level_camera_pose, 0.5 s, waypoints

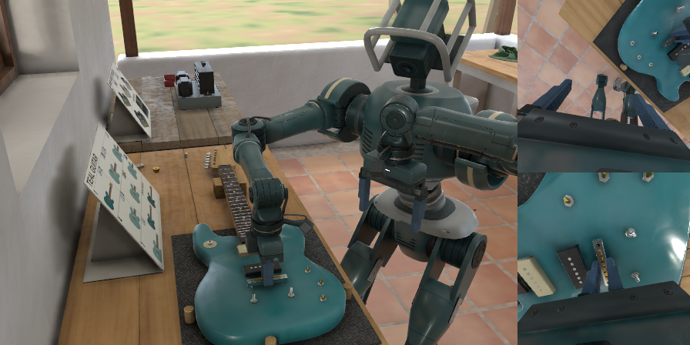R 8 681 920, -1 100 -1, 20 -1 -98, 13. L 249 500 872, 0 100 0, -67 0 74, 110. Base. Camera 745, -1 42 91, 100 2 0
R502670480499600499520499402013 L562625468500600500433500574110 B500500500

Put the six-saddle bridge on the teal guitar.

R502671480500600500520500402024
